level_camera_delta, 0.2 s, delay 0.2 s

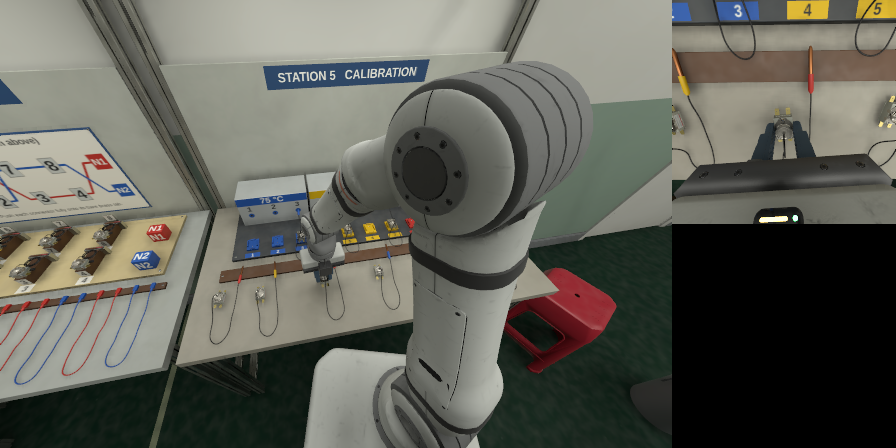R -37 587 347, 0 100 0, 97 0 25, 25. Base. Head 5 46. Camera 637, 0 72 69, 100 0 0

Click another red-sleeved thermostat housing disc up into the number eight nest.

R503390548500503500489 B500500500
